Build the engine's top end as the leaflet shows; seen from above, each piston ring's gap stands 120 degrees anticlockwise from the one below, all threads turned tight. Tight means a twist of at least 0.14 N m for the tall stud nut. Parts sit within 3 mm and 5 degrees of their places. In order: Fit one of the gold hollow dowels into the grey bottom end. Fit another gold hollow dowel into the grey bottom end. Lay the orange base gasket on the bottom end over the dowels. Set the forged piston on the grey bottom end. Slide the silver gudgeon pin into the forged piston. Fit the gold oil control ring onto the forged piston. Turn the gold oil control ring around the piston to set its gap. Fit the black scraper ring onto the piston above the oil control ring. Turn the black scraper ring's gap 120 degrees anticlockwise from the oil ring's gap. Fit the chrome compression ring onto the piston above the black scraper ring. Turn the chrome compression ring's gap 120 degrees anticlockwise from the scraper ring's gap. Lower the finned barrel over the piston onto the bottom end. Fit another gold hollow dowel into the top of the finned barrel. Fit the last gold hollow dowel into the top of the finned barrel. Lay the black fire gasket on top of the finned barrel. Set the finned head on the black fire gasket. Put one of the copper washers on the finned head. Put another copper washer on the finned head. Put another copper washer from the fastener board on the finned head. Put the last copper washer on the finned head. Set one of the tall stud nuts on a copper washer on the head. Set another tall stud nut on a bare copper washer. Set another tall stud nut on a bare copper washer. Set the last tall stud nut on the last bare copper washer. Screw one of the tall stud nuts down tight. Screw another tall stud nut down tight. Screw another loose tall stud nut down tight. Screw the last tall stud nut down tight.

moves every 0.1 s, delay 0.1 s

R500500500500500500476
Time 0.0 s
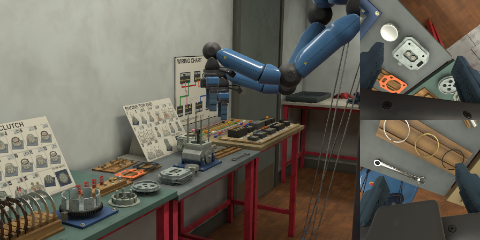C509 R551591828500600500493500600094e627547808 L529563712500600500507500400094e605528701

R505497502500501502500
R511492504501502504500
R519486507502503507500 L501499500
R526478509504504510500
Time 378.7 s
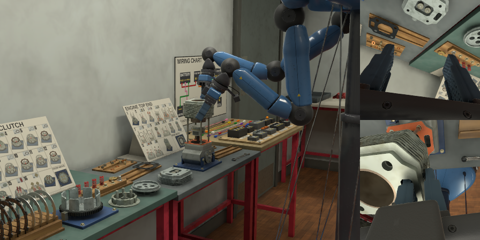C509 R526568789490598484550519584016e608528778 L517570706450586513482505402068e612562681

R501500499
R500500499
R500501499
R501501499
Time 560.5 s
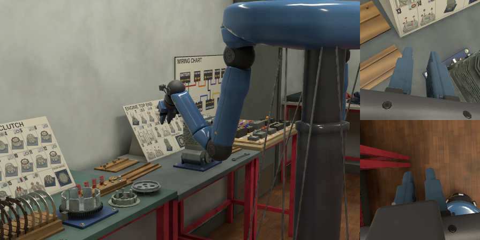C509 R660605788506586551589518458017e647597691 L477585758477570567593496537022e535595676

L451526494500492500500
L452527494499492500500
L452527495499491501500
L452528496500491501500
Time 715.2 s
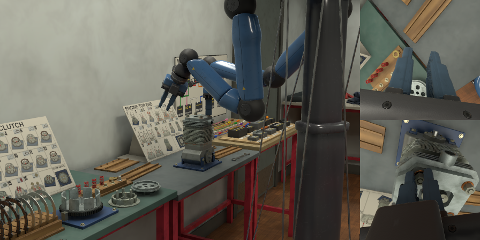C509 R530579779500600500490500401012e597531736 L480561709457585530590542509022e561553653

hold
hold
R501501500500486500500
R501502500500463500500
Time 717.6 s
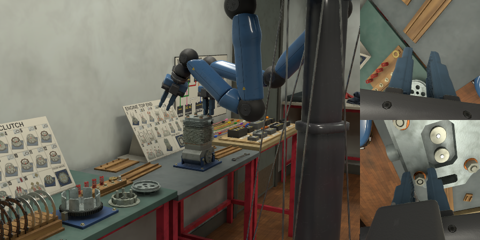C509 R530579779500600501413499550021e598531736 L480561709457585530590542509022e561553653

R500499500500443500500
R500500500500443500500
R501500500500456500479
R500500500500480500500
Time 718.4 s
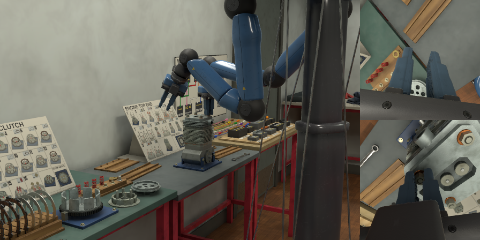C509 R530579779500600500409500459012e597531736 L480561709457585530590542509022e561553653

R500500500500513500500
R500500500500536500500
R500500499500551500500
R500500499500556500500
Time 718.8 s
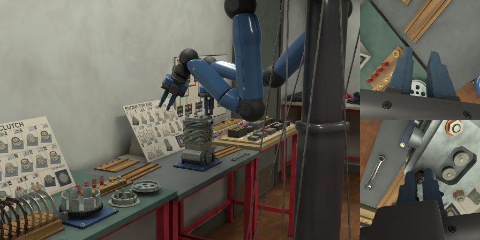C509 R530579779500600500400500494012e597531737 L480561709457585530590542509022e561553653

R500499499500557500500
R499499499500557500500
R499499500500557500500
R499499500500556501500
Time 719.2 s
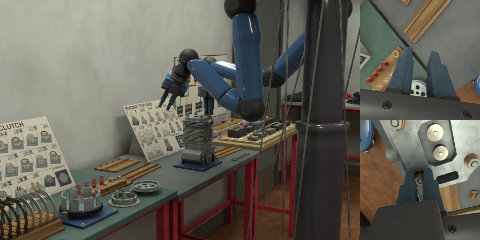C509 R531579779500600500432500573012e597531736 L481561709457585530590542509022e561553653

R499499500500556501500
R499499500500557500500
R499499500500557500500
R499499500500557501500
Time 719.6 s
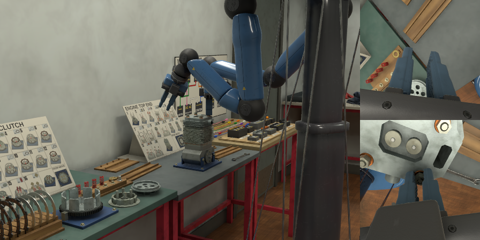C509 R531579779500600500512500599012e597531736 L481561709457585530590542509022e561553653

R499499500500557501500
R499499500500557500500
R499499501500556500500
R499499501500556501500
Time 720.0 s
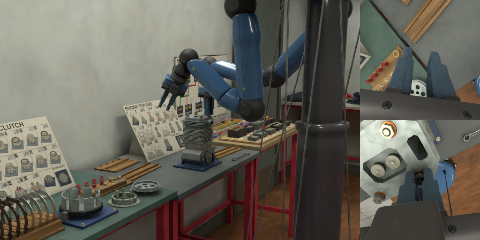C509 R531579778500600500584500555012e597531736 L480561709457585530590542509022e561553653

R499499501501557501500
R499499501501557500500
R499499501500557500500
R500499501500557501500
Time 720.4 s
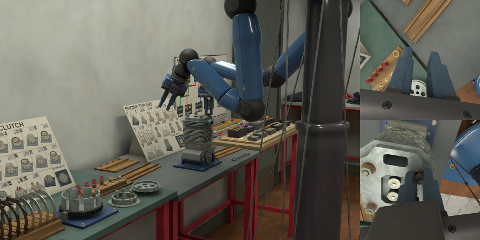C509 R530579778500600500596500472012e597531736 L480561709457585530590542509022e561553653

R500499501500557501500
R500499501500557500500
R500499501500557500500
R500499500501556500500
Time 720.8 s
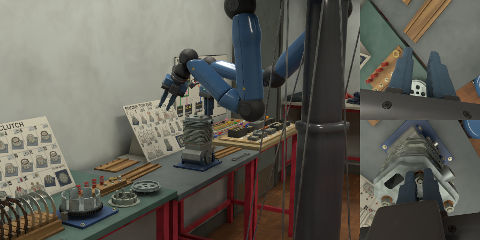C509 R530579779500600500549500413012e597531736 L480561709457585530590542509022e561553653

R500499500501543500500
R500499500500521500500
hold
hold
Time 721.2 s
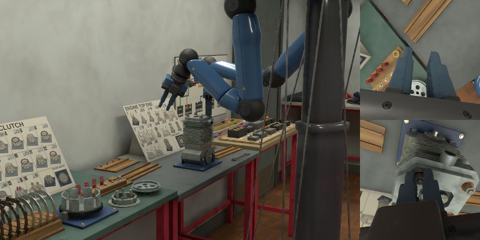C509 R530579779500600500490500401012e597531736 L480561709457585530590542509022e561553653

R500499500500500500510
R500499500500500500509
hold
hold
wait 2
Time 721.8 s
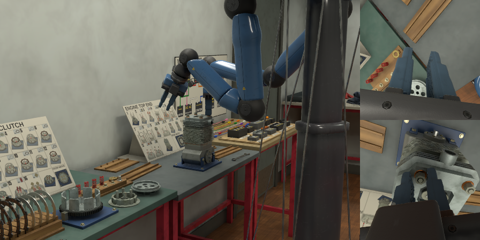C509 R530579779500600500490500401021e597531736 L480561709457585530590542509022e561553653

R501500500500496500500
R501500500500475500500
R500500500500454500500
R500500500500445500500
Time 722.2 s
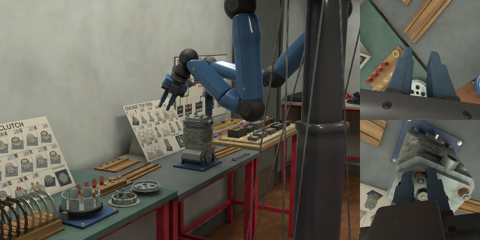C509 R530579779500600500516500401021e597531736 L480561709457585530590542509022e561553653

R500500499500443500500
R500500499500443500500
R500500500500444500500
R500500500500444500500
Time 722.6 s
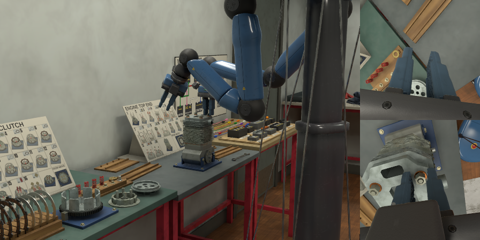C509 R530579779500600500586500448021e598531736 L480561709457585530590542509022e561553653

R500500500500443500500
R500500500500443500500
R501500500500443500500
R501499500500443500500
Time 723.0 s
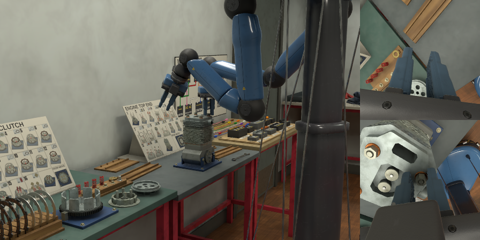C509 R530579779499600500595500532021e598531736 L480561709457585530590542509022e561553653

R500499500501444499500
R500499500501444500500
R500500499500443500500
R500500500500443499500
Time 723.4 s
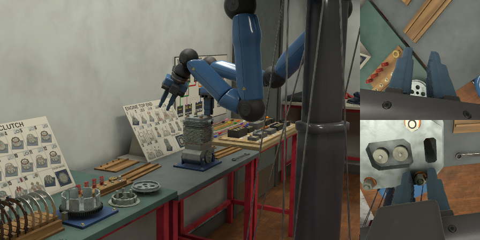C509 R530579779499600500536500593021e598531736 L480561709457585530590542509022e561553653

R500500500500443499500
R500500500500443500500
R500500500500443500500
R500499500500443500500
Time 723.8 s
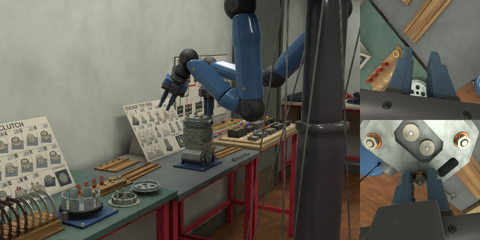C509 R530579779500600500461500592021e597531736 L480561709457585530590542509022e561553653

R500499500500444500500
R500500500500444500500
R500500500500443500500
R500500500501443500500
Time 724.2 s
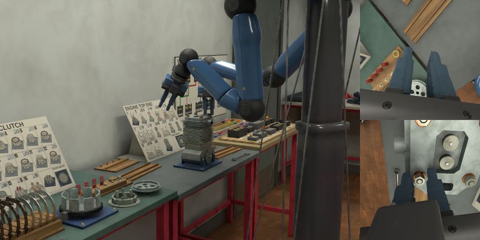C509 R530579779500600500402500520021e597531737 L480561709457585530590542509022e561553653

R501500500501447500479
R501500499500468500500
R500499499500489500500
R500499500
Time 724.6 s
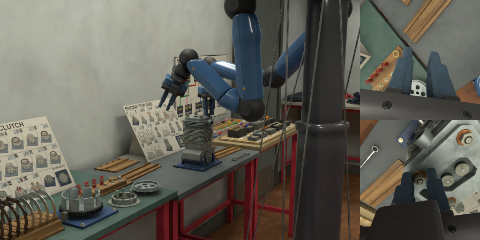C509 R530579779500600501409500459019e598531736 L480561709457585530590542509022e561553653

hold
hold
R500500500500504500500
R500500500500523500500
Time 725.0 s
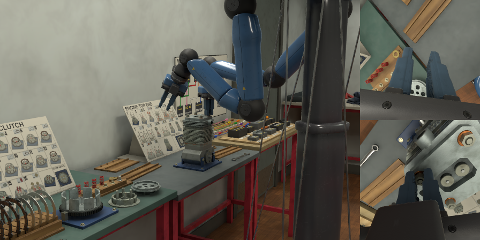C509 R530579779500600501409500459012e598531736 L480561709457585530590542509022e561553653

R500500500500544500500
R500500500500553501500
R500499500500554501500
R500499500500554500500
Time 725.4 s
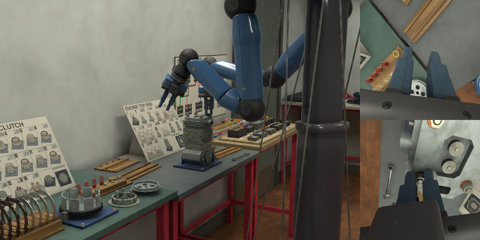C509 R530579779500600501403500524012e598531736 L480561709457585530590542509022e561553653

R500499500500554500500
R499499500500554501500
R499499500500555501500
R499499500500555501500
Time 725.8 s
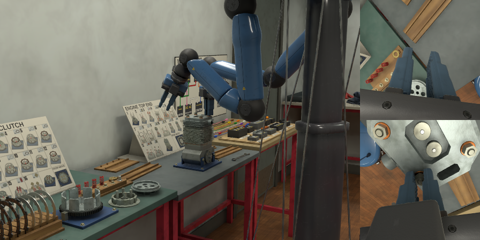C509 R530579779500600501443500582012e598531736 L480561709457585530590542509022e561553653

R500499500500554501500
R500499500500554501500
R500499500500554500500
R499499500500554500500
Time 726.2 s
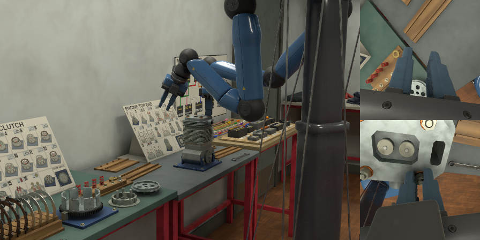C509 R530579779500600501533499594012e598532736 L480561709457585530590542509022e561553653

R499499500500554501500
R499499500500554501500
R500499500500554501500
R500499500500555501500
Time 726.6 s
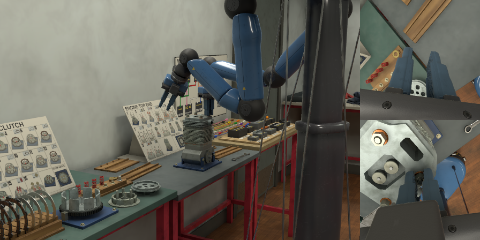C509 R530579779500600501592500539012e597531736 L481561709457585530590542509022e561553653

R500499500500552500500
R500499500500539500500
R500499500500525501500
R500499500500519501500
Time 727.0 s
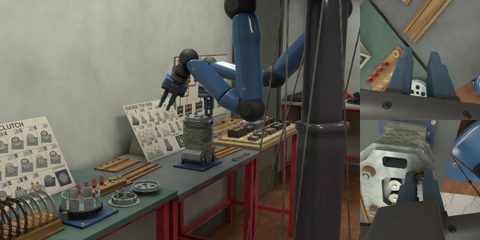C509 R530579779500600501596500473012e597531736 L480561709457585530590542509022e561553653

R500499500500517500500
R500499500500514500500
R500499500500510500500
R500499500500508500500
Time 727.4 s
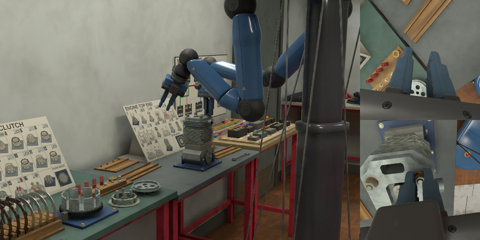C509 R530579779500600500588500453012e598531736 L480561709457585530590542509022e561553653

R500499500500508500500
R500499500500508500500
R500499500500508500500
R500499500500509500500
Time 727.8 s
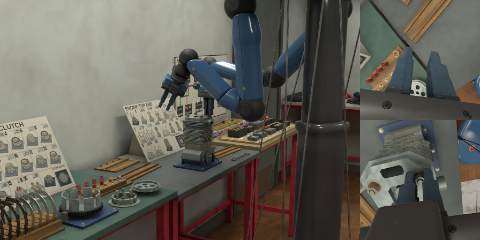C509 R530579779500600500581500441012e598531736 L480561709457585530590542509022e561553653

R500499500500509500500
R500499500500508500500
R500499500500508500500
R500499500500509501500
